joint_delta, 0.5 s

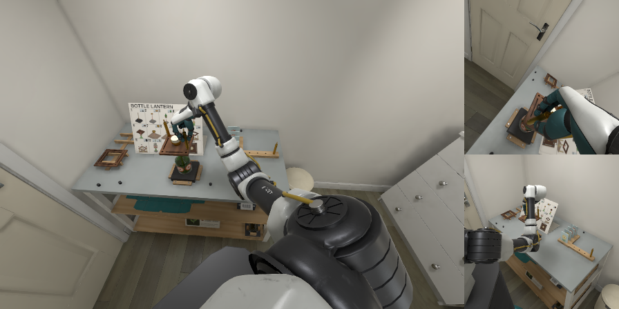R joints 43 18 96 47 -107 -27, 556 -247 1039, -2 4 -100, 69 72 1, 6, tips 14 35 125, 24 55 126, 6 56 125, -10 42 58, -21 41 52. Torso joints 374. Base. Head -41 46. Camera 63 -57 1476, 51 -46 -73, -66 -75 1

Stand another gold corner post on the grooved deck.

R638345253390532341494t501506498i499496498m500497499r500500500l500500500 B500500500
